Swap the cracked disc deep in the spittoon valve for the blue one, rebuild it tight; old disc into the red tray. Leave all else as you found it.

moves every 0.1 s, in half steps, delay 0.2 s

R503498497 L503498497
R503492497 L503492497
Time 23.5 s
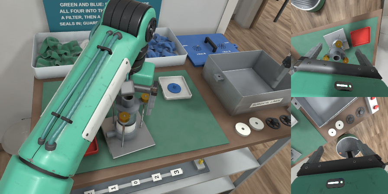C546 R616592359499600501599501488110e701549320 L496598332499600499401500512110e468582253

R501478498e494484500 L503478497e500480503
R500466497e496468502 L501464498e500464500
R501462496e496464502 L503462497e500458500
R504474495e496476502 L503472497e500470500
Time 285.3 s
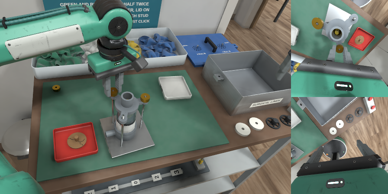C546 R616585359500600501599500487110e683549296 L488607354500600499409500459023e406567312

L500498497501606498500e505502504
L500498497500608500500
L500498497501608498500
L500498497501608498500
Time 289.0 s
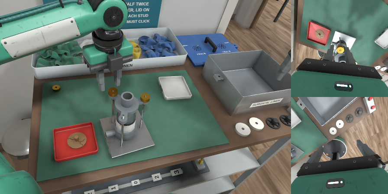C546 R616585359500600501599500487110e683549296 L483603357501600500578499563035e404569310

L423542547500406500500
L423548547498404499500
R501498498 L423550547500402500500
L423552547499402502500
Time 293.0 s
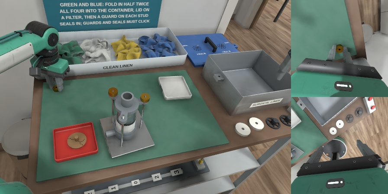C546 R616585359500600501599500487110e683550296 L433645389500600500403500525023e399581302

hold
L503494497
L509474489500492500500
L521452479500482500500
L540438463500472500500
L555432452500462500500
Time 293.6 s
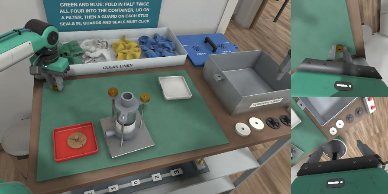C546 R616585359500600501599500487110e683550296 L436638386500600500401500516023e398579300

L563434446498458499500
L568436443498458499500
L568438440498456499500
L569440438498456499500
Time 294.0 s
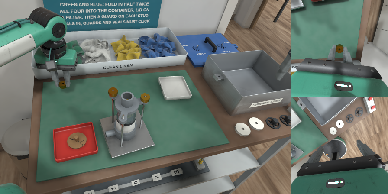C546 R616585359500600501599500487110e683550296 L449625375500600501401500484023e396576297

L569442438498458499500e503482508
L571444437497456500500
L571446437498456499500
L573448437498456499500
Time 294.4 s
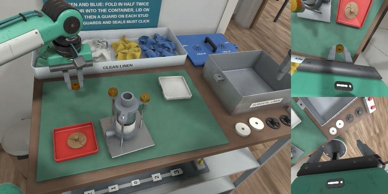C546 R616585359500600501599500487110e683550296 L462614363500600501410500457023e396573297

L575448435498458499500
L575452435497458500500
L576456434497456500500
L576462434498456499500e528474540
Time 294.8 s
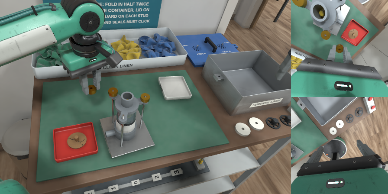C546 R616585359500600501599500487110e683550296 L479602348499600501432500427023e400570303

L569472438498462499500
L564486444498466499500
L549510458498470499500
L533528471498476499500
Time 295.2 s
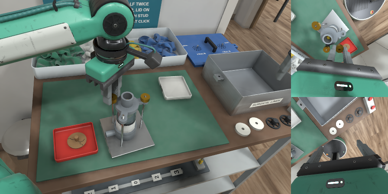C546 R616585359500600501599500487110e683550296 L492597336500600501453500412023e406565311

L517522483498486499500
hold
hold
hold
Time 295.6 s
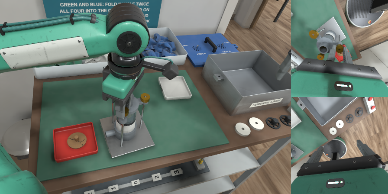C546 R616585359500600501599500487110e683550296 L497602333500600500463500407023e408566314

L501502498
L501506498
L501508498
L501510498
R500498497 L501510498
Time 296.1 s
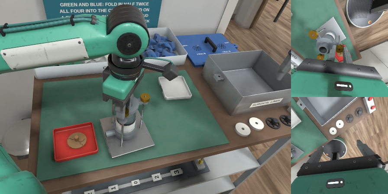C546 R616585359500600501599500487110e683550296 L497603333500600500463500407023e408567314

L500508497
L500508497
L501510498
L501506498
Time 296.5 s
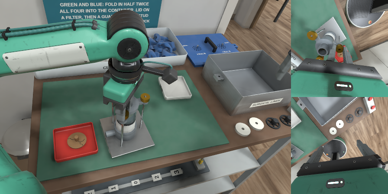C546 R616585359500600501599500487110e683550296 L497605333500600500463500407023e407568313

L500498497
hold
hold
hold
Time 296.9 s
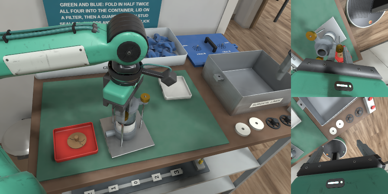C546 R616585359500600501599500487110e683550296 L497606333500600500463500407023e407568313

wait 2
L501500498500546500500
L501502498501592498500
L501502498501608498500
L501502498503608500500
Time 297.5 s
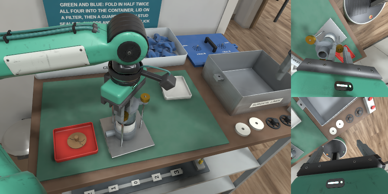C546 R616585359500600501599500487110e683550296 L497606333500600500434500425023e407569314

L501502498501610498500e503506503
L501502498501610498500
L501502498501610498500
L501502498501612498500
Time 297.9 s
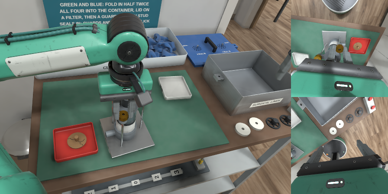C546 R616585359500600501599500487110e683550296 L497606333500600500400500508023e408571314

L501502498501610498500e499506502
L501502498501608498500
L501502498501610498500
L501502498501612498500
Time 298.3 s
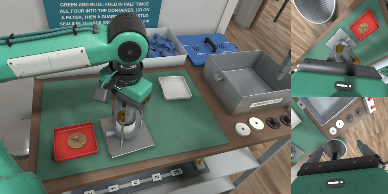C546 R616585359500600501599500487110e683550296 L497606333500600500431500572023e408572315

L501502498501612498500
L501502498501610498500e502508501
L501502498501610498500
L501502498501610498500
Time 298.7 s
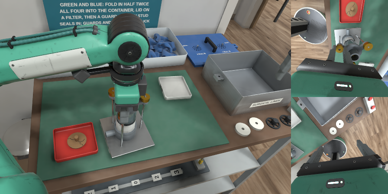C546 R616584359500600501599500487110e683550296 L497606333499600500518500598023e409574315

L501502498501610498500
L501502498501608498500e502508501
L501502498501610498500
L501502498501612498500
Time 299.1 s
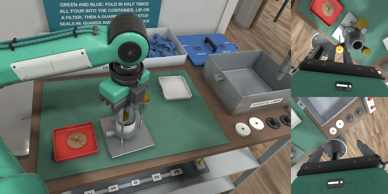C546 R616585359500600501599500487110e683550296 L497606333499600500578501562023e409576316

L501502498503612497500e497488495
L501502498501608496500
L501502498501610498500e497498497
L501500498501610498500
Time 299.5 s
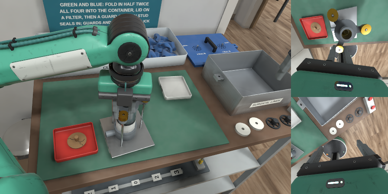C546 R616585359500600501599500487110e683550296 L497606333500600500596500473023e409575315

L501500498501612498500
L501500498501602498500e500504500
L501500498501564498500
hold
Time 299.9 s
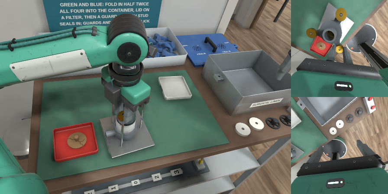C546 R616585359500600501599500487110e683550296 L497606333500600500550500413023e409576315

hold
L501500498500500500500
hold
L501500498500500500510
L501500498500498500509
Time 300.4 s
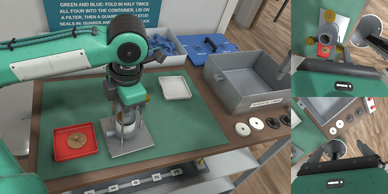C546 R616585359500600501599500487110e683550296 L497606333500600500547500412023e409576315

L501498498500490500500
L500498497500452500500
L500498497500410500500
L500498497500392500500
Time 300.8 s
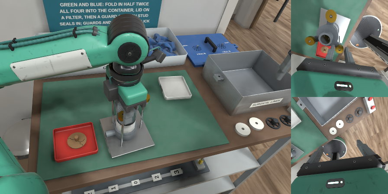C546 R616585359500600501599500487110e683550296 L497606333500600500560500420032e409576315

L500498497500390500500
L501498498500390500500e500488500
L501498498500388500500
L500498497500388500500
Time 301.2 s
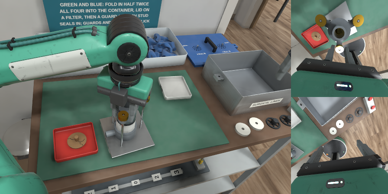C546 R616585359500600501599500487110e683550296 L497606333500600500600500490032e409574315

L500498497498390499500
L500498497497388500500
L500498497499388502500e499492502
L501500498499390502500
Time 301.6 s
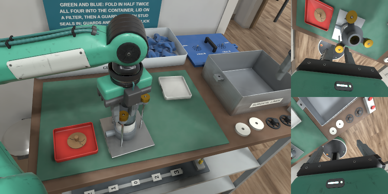C546 R616585359500600501599500487110e683550296 L497606333500600500565500576032e408573315

L501498498500388500500
L500498497500388500500e501490498
L500498497500388500500
L500498497498388499500
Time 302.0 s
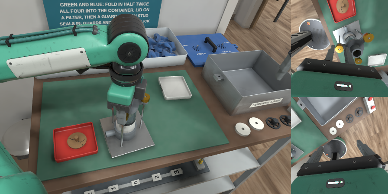C546 R616585359500600501599500487110e683550296 L497606333500600500497500600032e408571314

L501500498497390500500
L501498498499388502500e499490502
L501498498500388500500
L500498497500390500500
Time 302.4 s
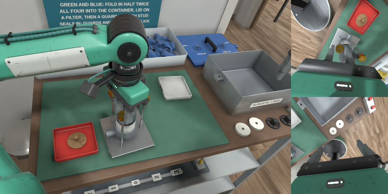C546 R616585359500600501599500487110e683550296 L497606333500600500423500564032e408569314

L500500497497388500500
L498498499498388499500
L500498500500388500500e501488498
L500498497499390502500
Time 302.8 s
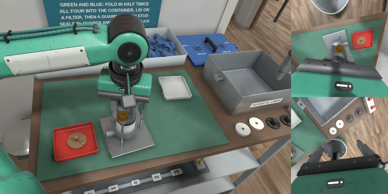C546 R616585359500600501599500487110e683550296 L497606333500600500401500485032e407568313

L501498496500390500500
L501498498500388500500
L501498498498396499481
L500498497498436499500
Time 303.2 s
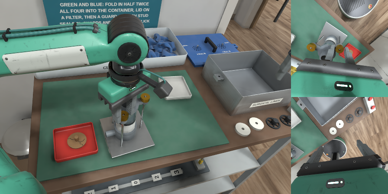C546 R616585359500600501599500487110e683550296 L497606333500600500445500416032e407566313

L500498497500486500500e498492499
L500498500502546501500
L500498500502590501500
L500498500501608498500
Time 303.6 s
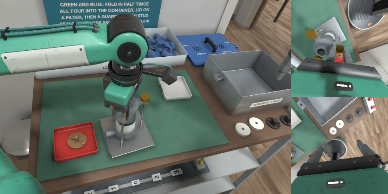C546 R616584359500600501599500487110e683550296 L497606333500600500457500410023e407565313

L500498500501614498500
L500498500503614500500e505504504
L500498500503612500500
L500498500503612500500
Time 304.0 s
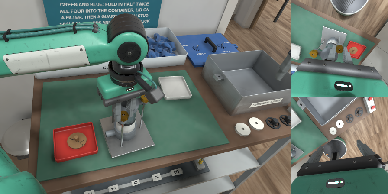C546 R616585359500600501599500487110e683550296 L497606333500600499402500481023e407567313

L500498500501614498500
L500498500501614498500e503506503
L501500498503614497500
L503500500503614497500
